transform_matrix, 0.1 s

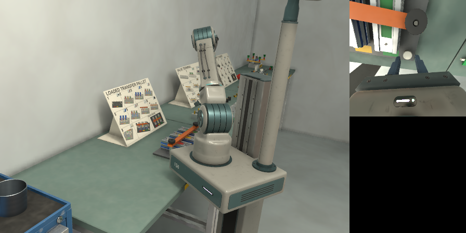R -239 -371 62, -1 0 -100, -70 -71 0, 39. Base. Camera 806 856 691, -52 -79 -33, -85 53 7
matrix: 0.710 -0.704 -0.007 -0.239 -0.704 -0.710 0.002 -0.371 -0.006 0.004 -1.000 0.062; gripper: 0.039
base: 0.000 0.000 0.000

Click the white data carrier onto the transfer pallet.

matrix: 0.716 -0.698 -0.006 -0.244 -0.698 -0.716 0.003 -0.377 -0.006 0.002 -1.000 0.110; gripper: 0.054
